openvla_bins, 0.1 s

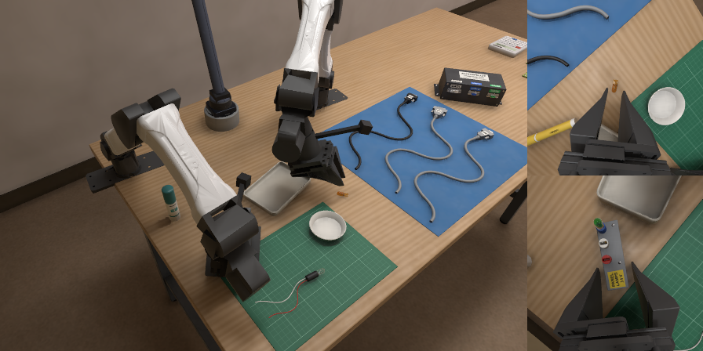R -52 124 809, 7 28 96, 100 3 -9, 52. L 178 6 869, 42 72 56, -26 68 -68, 24. Camera 673, -1 -71 -70

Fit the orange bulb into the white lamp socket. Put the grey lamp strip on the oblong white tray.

128 128 128 128 128 128 177 128 133 132 127 128 128 81
